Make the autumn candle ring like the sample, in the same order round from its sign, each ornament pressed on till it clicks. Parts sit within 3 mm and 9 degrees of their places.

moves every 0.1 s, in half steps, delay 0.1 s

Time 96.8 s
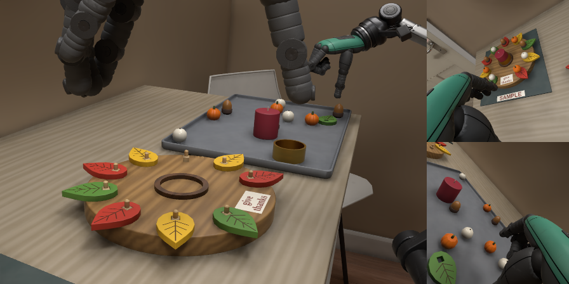C519 R569551509467594491408465480067t515491624i515601625m506543574r490540567l478539560e658535459 L502514315500600500600500492096t515512623i521394624m504394625r487393622l472396602e577496251

hold
hold
hold
R499502498499506498500t500510501i500496500
R499504498500512496500t500516501i500491500
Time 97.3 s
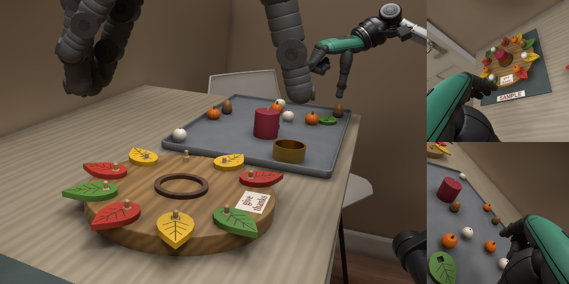C519 R569551509467594491408466481069t515488623i515600625m506543574r490540567l478539560e658535459 L502514315500600500600500492096t515512623i521394624m504394625r487393622l472396602e577496251

R499508498501518491500t500515498i500491499
R499510498501524487500t500512492
R501512497502530484500t501513484i500493490
R501512497502532484500t501509486i501489483e521484487
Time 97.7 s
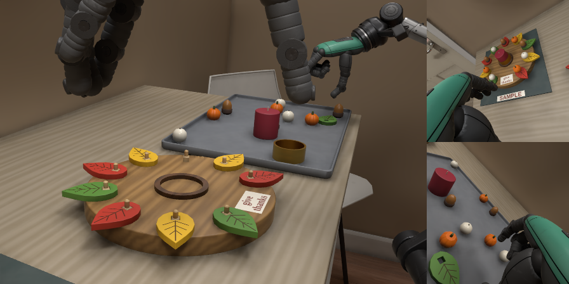C519 R569553508474596496404473495043t516508619i515589625m506543574r490540567l478539560e660534457 L502514315500600500600500492096t515512623i521394624m504394625r487393622l472396602e577496251

R499512498500532485500t499501499i500495496r500500499e518484492
R499514498498530486500t499505499i500495499m500500498r500501498l500501498e512486497
R499512498498530486500t500501497i500498494m500500501r500501500l501500500
R500512500496532484500t500503498i500497497m501500500r501500500
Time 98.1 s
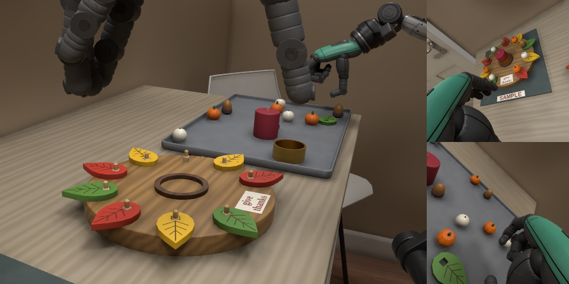C519 R569557508485599501403485518030t516516611i516578616m506543573r490540565l478539558e664531455 L502514315500600500600500492096t515512623i521394624m504394625r487393622l472396602e576496251

R500514500496532484500t500505499i501495499m500500497r500500498l501500498
R500514500496532484500t500499500i500502500m500500501r500499500l500500501
R499512498494530485500t500502498i500498497m499500500r500500499l500501500
R500512500495528487500t500506497i500494496m500500498r500501498l500501498
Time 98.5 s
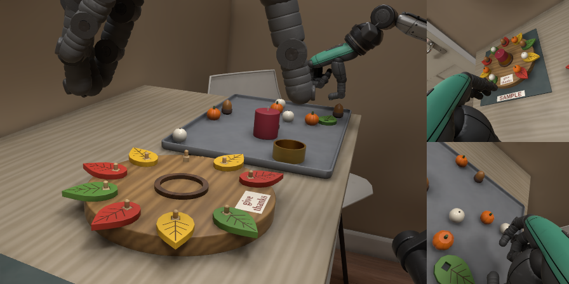C519 R570560508497600499409498541027t516518609i516576611m506543573r490540565l479539559e664530456 L502514315500600500600500492096t515512623i521394624m504394625r487393622l472396602e576496251

R500510500496522491500t500509498i501491497r500500497
R500506500498514494500t500495500i500505498m500500502r500500502l500500501
R500502500497506497500i499508499r500500502l500499503
Rr500500502
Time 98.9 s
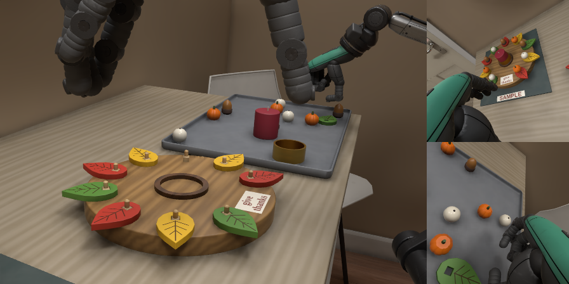C519 R570562508503600496416505553023t516521607i516574608m506543573r490540564l479540558e662530458 L502514315500600500600500492096t515512623i521394624m504394625r487393622l472396602e576496251

Rr500500501
hold
hold
Rt514507503i500508504m500500506r500500502
Rt539526501i501530507m499511531r499500517l500499506
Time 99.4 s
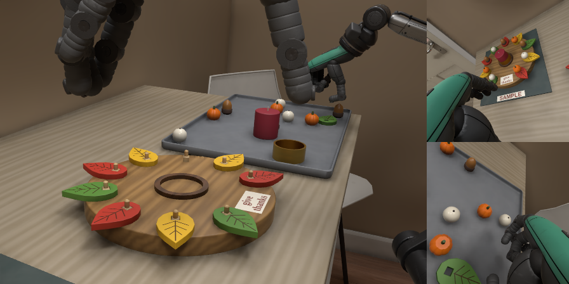C519 R570562508503600496416505554030t516516607i516578608m506543575r490540566l478539560e662530459 L502514315500600500600500492096t515512623i521394624m504394625r487393622l472396602e576496251

Rt550546490i504548501m497554550r496527548l496508530
Rt538560474i508548489m498597527r493578545l487543543
Rt507561467i508529487m500595492r494597513l478572524
Rt491543473i507513490r496573483l485568497
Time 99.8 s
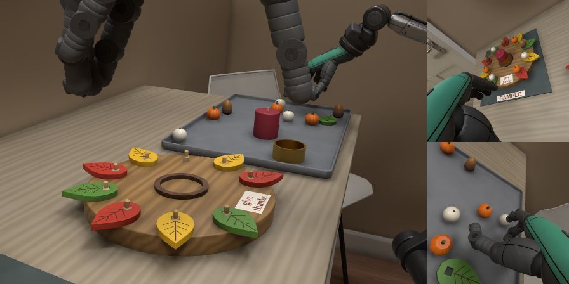C519 R570562508503600496416505554041t574571593i521633607m503620624r485592621l468563602e662530459 L502514315500600500600500492096t515512623i521394624m504394625r487393622l472396602e576496251

Rt487519489i504507493m501511492r500523488l494534488
Rt493502502i498494506m500493505r500503497l499510493
Rt494486511i491463525m499457520r501476514l500496503
Rt487472514i491429528m500413502r503433511l507465512
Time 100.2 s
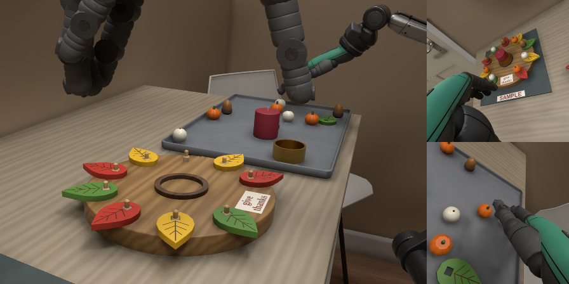C519 R570562508503600496416505553025t561599577i524636605m504643612r483636606l458615593e662530459 L502514315500600500600500492096t515512623i521394624m504394625r487393622l472396602e576496251

Rt475461507i495426515m502410465r506410476l516431494
Rt469459495i500446500m502445450r506433451l517435465
Ri501475496r503474455l504464458
Rt486484496l505493474
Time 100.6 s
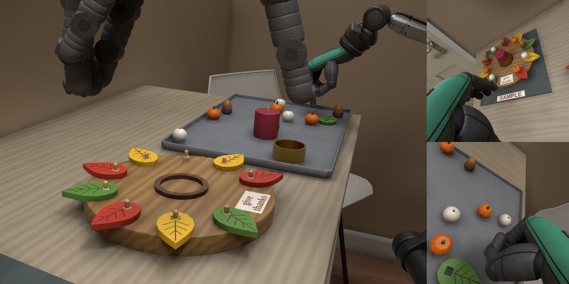C519 R570562508503600496416505554000t531555584i517554626m506545581r489541579l473540576e662530459 L502514315500600500600500492096t515512623i521394624m504394625r487393622l472396602e576496251

Rt494495499i500497499m500499497r500500493l503500492
R499498498t497497498i500497499l501500497
R500492496503496501500
R503484490504492505500
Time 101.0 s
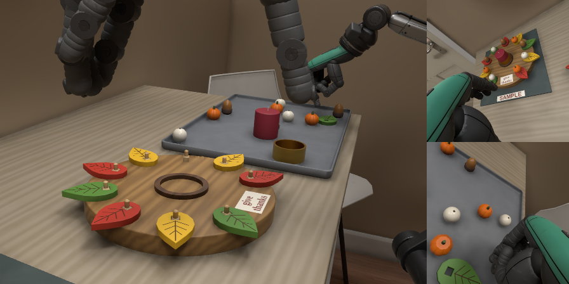C519 R570561508503600496415505553000t522545581i517548625m506543575r490540567l477538560e662530459 L502514315500600500600500492096t515512623i521394624m504394625r487393622l472396602e576496251

R504484483505484511500
R505488476507476517500
R508492471510472520500
R507494469509472522500
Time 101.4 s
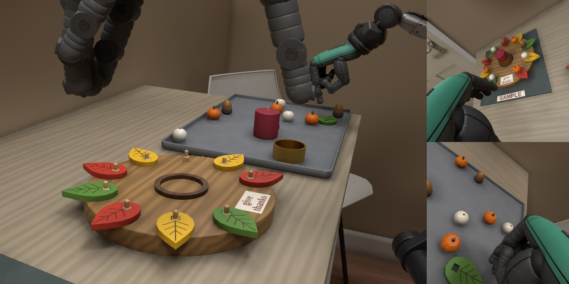C519 R571559504494600501409494541000t521544580i517548624m506543575r490540566l477538560e665530453 L502514315500600500600500492096t515512623i521394624m504394625r487393622l472396602e576496251

R507496469507470523500
R508500471505470522500
R506500472505470522500
R506500474504472520500
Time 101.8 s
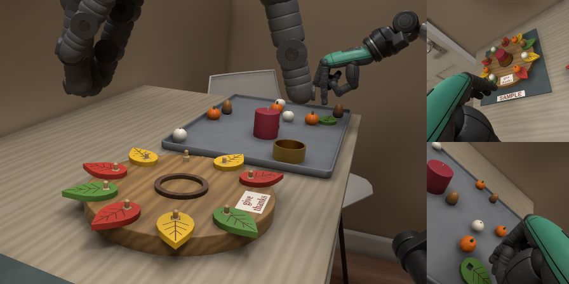C519 R571558497477597503405477520000t521544580i517548624m506543575r490540566l477538560e669530441 L502514315500600500600500492096t515512623i521394624m504394625r487393622l472396602e576496251

R504502479502478516500
R503502486501484513500
hold
hold
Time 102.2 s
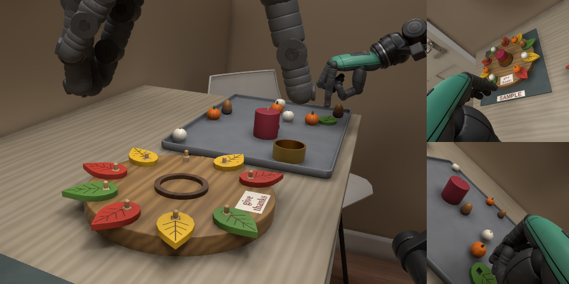C519 R572558493465594500406465505000t521544580i517548624m506543575r490540566l477538560e668532435 L502514315500600500600500492096t515512623i521394624m504394625r487393622l472396602e576496251

R500500500
hold
R500502500
R500512500
R500524500
R502528499
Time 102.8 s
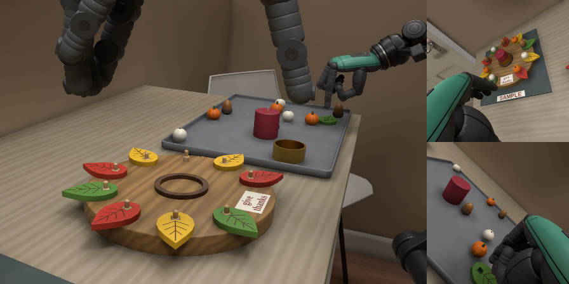C519 R572559493466594500406466505000t521544580i517548624m506543575r490540566l477538560e668532435 L502514315500600500600500492096t515512623i521394624m504394625r487393622l472396602e576496251

R502526499
R500522500
R500516500
R500508500
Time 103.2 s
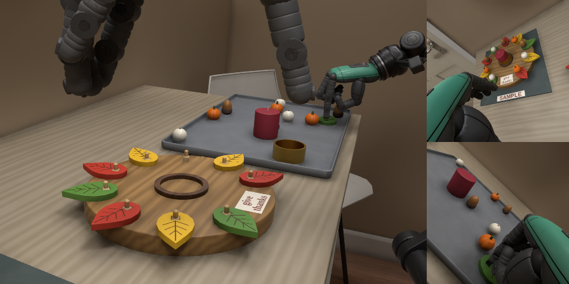C519 R572565493465594500406465505000t521544580i517548624m506543575r490540566l477538560e667534433 L502514315500600500600500492096t515512623i521394624m504394625r487393622l472396602e576496251

Ri500498500
hold
Ri500499500
R500504500i500501500
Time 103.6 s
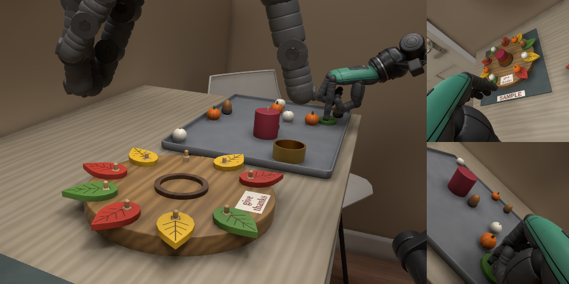C519 R572565493465594500406465505000t521544580i517547624m506543575r490540566l477538560e667534433 L502514315500600500600500492096t515512623i521394624m504394625r487393622l472396602e576496251

R501504502
R497504508
R490504517
R482504529i500499500
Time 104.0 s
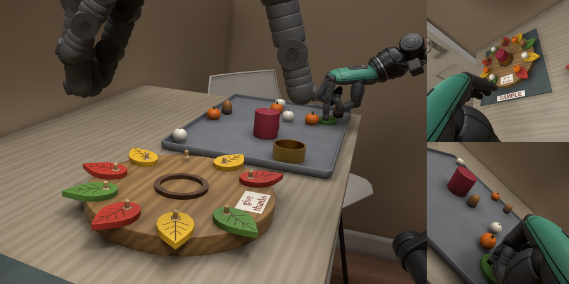C519 R571565494465594500406465505000t521544580i517548624m506543575r490540566l477538560e667534434 L502514315500600500600500492096t515512623i521394624m504394625r487393622l472396602e576496251

R478504537
R477504538
R481504534500500500500i500502500
R489502520
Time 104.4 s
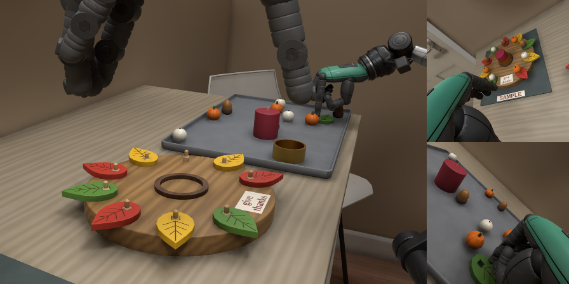C519 R567565500465594500406465505000t521544580i518546624m506543575r490540566l477538560e664536442 L502514315500600500600500492096t515512623i521394624m504394625r487393622l472396602e576496251

hold
Ri499506502
Ri498506502
Ri500499500
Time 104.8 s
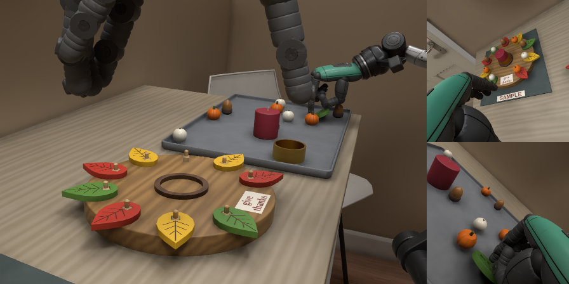C519 R566566503465594500406465505000t521544580i517550625m506543575r490540566l477538560e663537445 L502514315500600500600500492096t515512623i521394624m504394625r487393622l472396602e576496251

Ri500500501
Ri500498500
Ri500497499
R500494500
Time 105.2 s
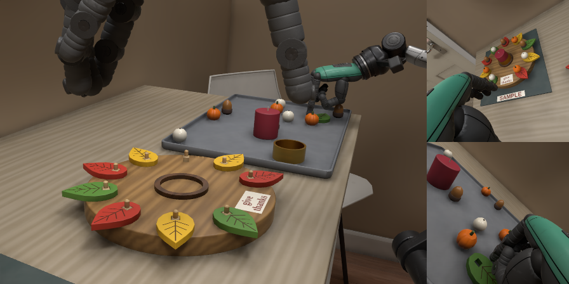C519 R566566503465594500406465505000t521544580i517552626m506543575r490540566l477538560e663537445 L502514315500600500600500492096t515512623i521394624m504394625r487393622l472396602e576496251

R500486500
R500474500i500499500
R500464500
R498462501
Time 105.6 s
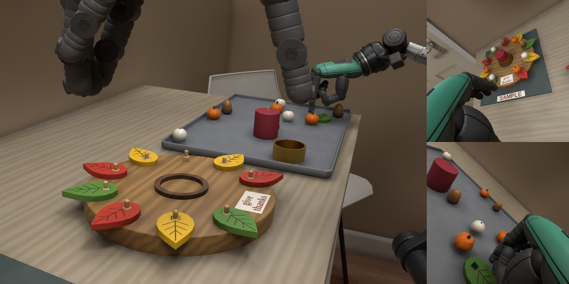C519 R566563503465594500406465505000t521544580i517549625m506543575r490540566l477538560e663536445 L502514315500600500600500492096t515512623i521394624m504394625r487393622l472396602e576496251

R498466501
R500478500
R500488500
hold
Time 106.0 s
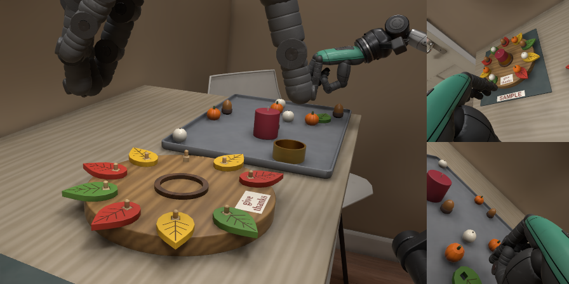C519 R566556503465594500406465505000t521544580i517548625m506543575r490540566l477538560e664534447 L502514315500600500600500492096t515512623i521394624m504394625r487393622l472396602e576496251

R500500500
hold
Rt500500502i500502501
Rt499499515i498515503
Rt497484537i498531504l501500500
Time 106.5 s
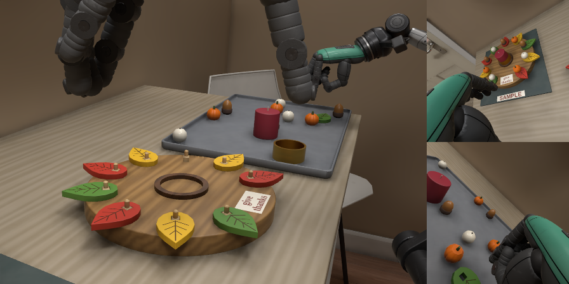C519 R566556503465594500406465505000t521544582i517549625m506543575r490540566l477538560e664534447 L502514315500600500600500492096t515512623i521394624m504394625r487393622l472396602e576496251

Rt495456540i498549500
Rt495451525
Rt497462506i500528495l501501500
Rt499482498
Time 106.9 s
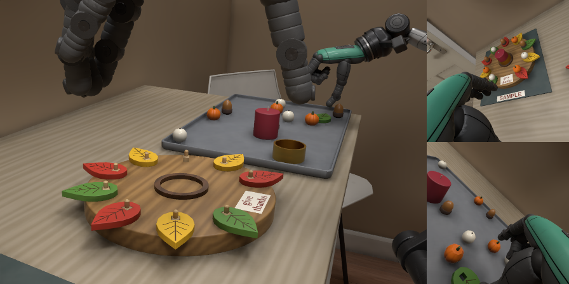C519 R566556503465594500406465505055t516500625i515597626m506543575r490540566l478538560e664534447 L502514315500600500600500492096t515512623i521394624m504394625r487393622l472396602e576496251

Rt499492498
Rt500497499
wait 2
Rt500502501i500499500
R500502500500504496500t500512502i500494502
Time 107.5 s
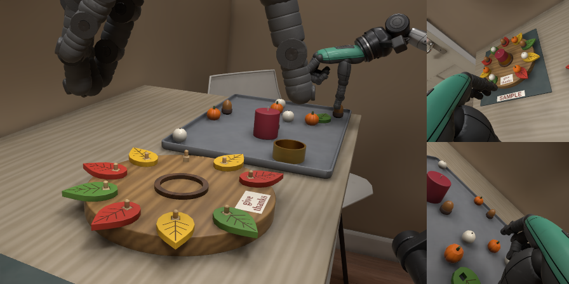C519 R566556503465594500406465505071t515488623i515605624m506543575r490540566l479539560e664534447 L502514315500600500600500492096t515512623i521394624m504394625r487393622l472396602e576496251

R500504500499510492500t500515501i500490501
R500508500498518484500t500513498i500489500
R500512500497524477500t500509493i500491496e514474518
R501512502496528476500t500510487i500490489
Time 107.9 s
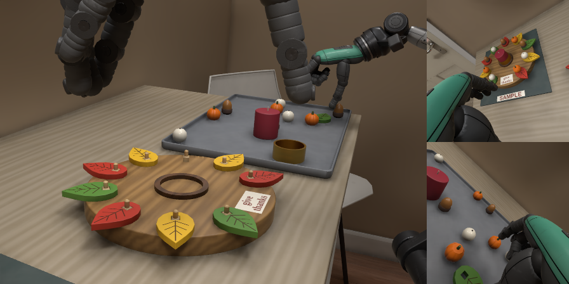C519 R566557503472596501405472512050t515503624i515593626m506543575r490540566l479539560e665533448 L502514315500600500600500492096t515512623i521394624m504394625r487393622l472396602e576496251

R501514502495530476500t501510485i501489483
R498514501493530477500t500506498i500495498m500500499r500500499
R498514501491526478500t499500499i499501499
R499510503493520483500t499499499i500499498
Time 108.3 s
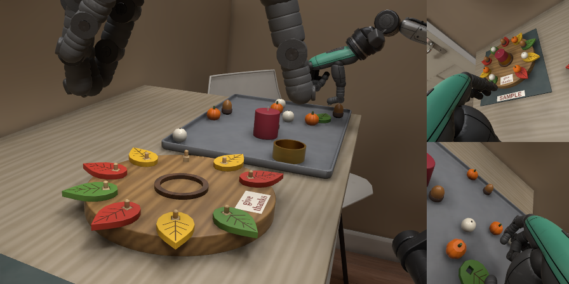C519 R567560503490600501406490534031t516515611i516580613m506543574r490540566l479539560e666529454 L502514315500600500600500492096t515512623i521394624m504394625r487393622l472396602e576496251

R501506502495516489500t500504497i501494496m501500499r500500499l500500499
Rt501510498i502490497m501500497r500500497l500500497
Rt500500497i500500497m500500501r500500501l501500500
Rt500499500i500501499m500500501r500500501l501500500
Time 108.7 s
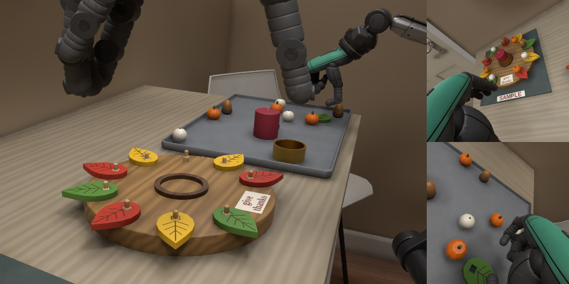C519 R567562503499600498410500544025t516519610i516575612m506543573r490540565l478539558e664529458 L502514315500600500600500492096t515512623i521394624m504394625r487393622l472396602e576496251

Rt500495498i499505497m500500502r500500502l500500502
Rt500500499i500500499l500500501
Rt500498498i500501498
Rt500501500i500498500r500500499
Rt501507498i501494497m500500497r500500497l500500497
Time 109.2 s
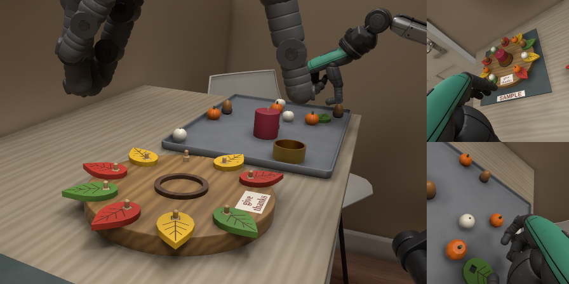C519 R567562503499600498410500544029t516516607i516577608m506543574r490540566l479539559e664529458 L502514315500600500600500492096t515512623i521394624m504394625r487393622l472396602e577496251

Rt500499500i500501500m500501500r500501500l501500500
Rt500497500m500500501r500500501l500500501
hold
R502500499499500498500
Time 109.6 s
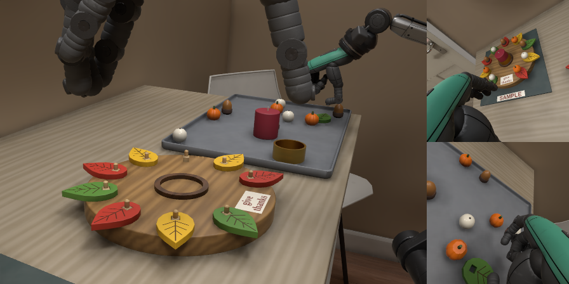C519 R567562503499600498410500544029t516517607i516577608m506544574r490540566l479539559e664529458 L502514315500600500600500492096t515512623i521394624m504394625r487393622l472396602e576496251

R507504491498502494500
R512510482497504493500
R514522477497504493500
R512532478497504493500
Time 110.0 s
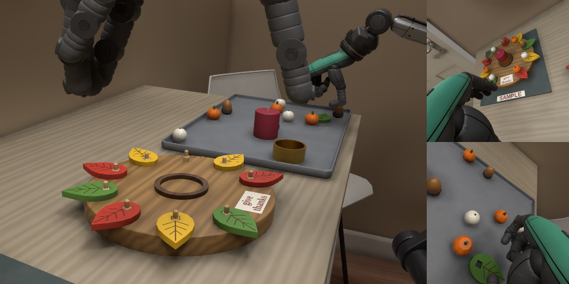C519 R569564501503600497411504546030t516516607i516578608m506543574r490540566l478539560e664529457 L502514315500600500600500492096t515512623i521394624m504394625r487393622l472396602e576496251

R507534486
R505528496t500502499i500497500
R503516501499500498500t501504499i501495500
R500506500i501495500
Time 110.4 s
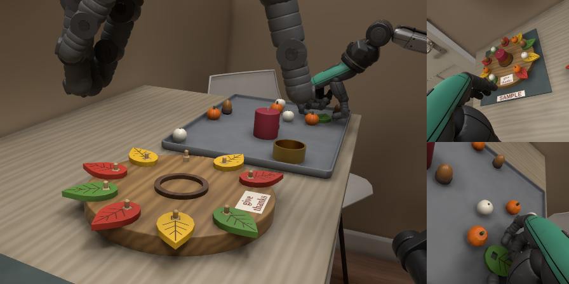C519 R571570498506600495412507547028t516517607i516576608m506543574r490540566l478539560e665529454 L502514315500600500600500492096t515512623i521394624m504394625r487393622l472396602e576496251

Rt501505500i501495500
Ri500495500
R500500500t500499500i500499500
Rt500502499i501496498m500500499r500500499l501500499
Rt500507498i502492496m500500497r500500497l501500497
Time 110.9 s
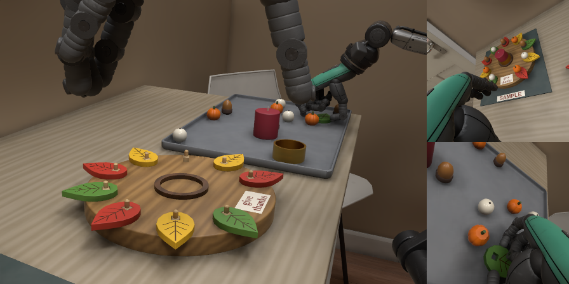C519 R571570498507600495412508547023t517520607i517571608m506543574r490540566l478539560e665529455 L502514315500600500600500492096t515512623i521394624m504394625r487393622l472396602e576496251

Rt500511497i501490495
R500498500i501489496m500500497r500500497l501500497
R500488500t500512497i502488496m500500497r500500497
R498472501m500500497l501500498
